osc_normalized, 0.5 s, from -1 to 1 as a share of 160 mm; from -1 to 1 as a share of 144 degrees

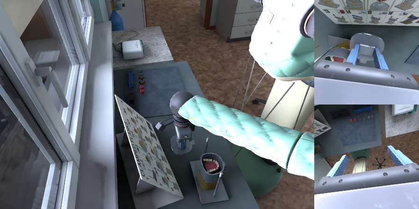R 633 -333 610, 0 0 -100, 0 -100 0, 110. L 643 332 175, 0 -1 -100, -4 -100 1, 40. Camera 792 831 882, -9 -72 -69, -99 17 -4

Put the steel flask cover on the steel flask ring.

[0.000, 0.009, 0.002, -0.001, 0.000, 0.000, -1.00, -0.312, 0.514, 0.073, 0.000, 0.000, 0.000, 0.46]
